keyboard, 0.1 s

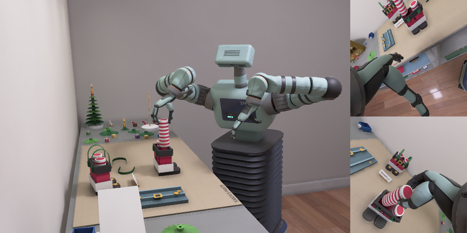R -58 308 1408, -1 100 1, -97 0 -24, 33, tips 13 16 104, 18 62 105, 3 61 105. L 285 363 1413, 25 95 21, 84 -32 44, 81, tips 12 31 89, 18 -110 89, 4 -111 91. Base. Camera 539, -1 20 98, 100 3 0

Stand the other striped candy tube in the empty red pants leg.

R> f7 x15
